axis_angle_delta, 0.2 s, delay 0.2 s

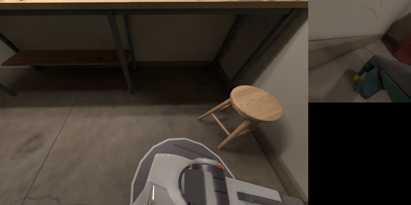R 88 -687 48, 10 -11 -99, -78 -62 -1, 3, tips 16 30 122, 16 64 122, 7 32 70, -8 29 65, -17 31 57. Base. Camera 21 194 993, 54 20 -82, 34 -94 0

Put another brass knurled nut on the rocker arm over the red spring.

position: -0.6 1.4 0.0; rotation: 0.65 0.60 0.47 16.3; gripper: 0.0; thumb: 0.1 1.2 -0.4; index: 0.2 -1.2 -0.3; middle: 0.0 0.0 0.0; ring: -0.1 0.0 -0.1; little: 0.0 -0.1 0.1
base: 0.0 0.0 0.0
